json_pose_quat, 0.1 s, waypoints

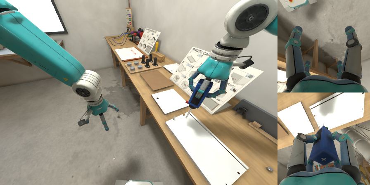R 422 -217 254, 0 0 -100, -76 65 0, 34, tips 0 -23 121, 23 0 121, 0 25 122, -24 0 122. L 418 189 89, 12 7 -99, -50 87 0, 126, tips 0 72 123, 73 0 123, 0 -73 123, -73 0 123. Base. Head 2 42. Camera 160 3 481, 74 3 -67, 3 -100 0
{"right": {"position": [0.422, -0.217, 0.254], "rotation": [0.001, -0.416, 0.909, 0.001], "gripper": 0.034, "thumb": [0.000, -0.023, 0.121], "index": [0.023, 0.000, 0.121], "middle": [0.000, 0.025, 0.122], "ring": [-0.024, 0.000, 0.122]}, "left": {"position": [0.418, 0.189, 0.089], "rotation": [0.065, -0.256, 0.964, 0.020], "gripper": 0.126, "thumb": [0.000, 0.072, 0.123], "index": [0.073, 0.000, 0.123], "middle": [0.000, -0.073, 0.123], "ring": [-0.073, 0.000, 0.123]}, "base": [0.000, 0.000, 0.000], "head": [0.034, 0.733]}

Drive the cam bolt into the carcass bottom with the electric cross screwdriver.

{"right": {"position": [0.433, -0.207, 0.252], "rotation": [0.002, -0.414, 0.910, 0.001], "gripper": 0.020, "thumb": [0.000, 0.015, 0.092], "index": [-0.024, -0.001, 0.068], "middle": [0.001, -0.024, 0.076], "ring": [0.024, -0.002, 0.075]}, "left": {"rotation": [0.067, -0.255, 0.964, 0.020], "index": [0.074, 0.000, 0.123]}, "base": [0.001, 0.000, 0.000], "head": [0.029, 0.726]}
